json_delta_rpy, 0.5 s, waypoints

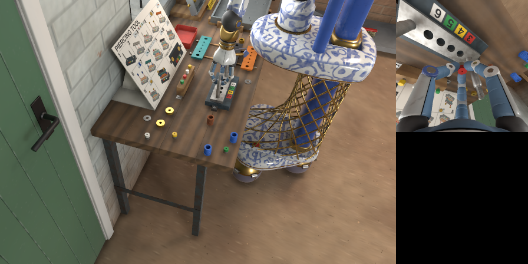R 288 351 858, 3 16 -99, -11 98 16, 12, tips 0 -14 146, 12 6 146, -13 7 146. Base. Camera 110 1395 1745, 16 -64 -75, -96 -29 5

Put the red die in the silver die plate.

{"arm": {"position": {"x": -2.8, "y": 3.5, "z": -20.2}, "rotation": {"roll": -0.2, "pitch": -0.1, "yaw": -1.0}, "grip": 0.00, "thumb": {"thumb_x": 0.0, "thumb_y": 10.2, "thumb_z": -5.0}, "index": {"index_x": -13.7, "index_y": -5.8, "index_z": -7.6}, "middle": {"middle_x": 13.2, "middle_y": -7.4, "middle_z": -7.8}}, "base": {"forward": -0.1, "left": -0.1, "turn_left": 0.0}}
